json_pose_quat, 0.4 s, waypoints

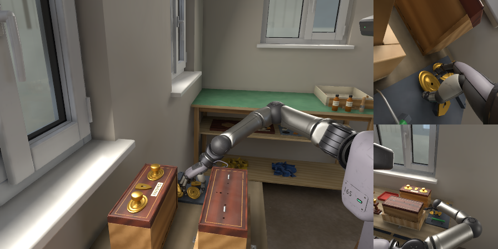R 516 -296 24, 0 0 -100, 100 -8 0, 42, tips 13 11 104, 20 65 105, 5 66 105, -8 35 47. Base. Camera 676 578 603, -14 -93 -34, -99 15 0
{"arm": {"position": [0.516, -0.296, 0.024], "rotation": [0.002, -0.734, -0.680, 0.000], "gripper": 0.042, "thumb": [0.013, 0.011, 0.104], "index": [0.020, 0.065, 0.105], "middle": [0.005, 0.066, 0.105], "ring": [-0.008, 0.035, 0.047]}, "base": [0.000, 0.000, 0.000]}

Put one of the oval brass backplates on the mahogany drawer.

{"arm": {"position": [0.515, -0.290, 0.033], "rotation": [0.003, -0.711, -0.703, 0.000], "gripper": 0.027, "thumb": [0.014, 0.025, 0.102], "index": [0.020, 0.058, 0.104], "middle": [0.005, 0.058, 0.103], "ring": [-0.008, 0.036, 0.047]}}
